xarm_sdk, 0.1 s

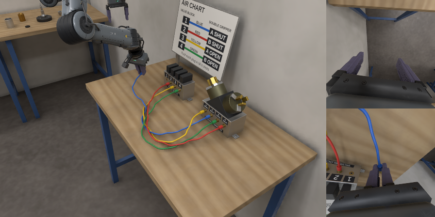R 257 -203 94, 25 24 -94, -67 74 1, 13. L 258 191 252, 0 0 -100, -100 -1 0, 94. Base. Camera -106 -1330 747, 31 73 -61, 92 -40 -1
right.set_servo_cartesian([257.4, -203.0, 93.9, 179.4, 20.1, -138.1])
right.set_gripper_position(116)
left.set_servo_cartesian([258.0, 190.5, 251.8, -179.9, -0.1, -89.2])
left.set_gripper_position(850)
base.move(0.0, 0.0, 0.0)

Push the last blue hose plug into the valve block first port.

right.set_servo_cartesian([271.3, -219.6, 90.9, 180.1, 19.9, -146.3])
right.set_gripper_position(0)
left.set_servo_cartesian([258.2, 190.4, 251.6, -179.9, -0.1, -89.2])
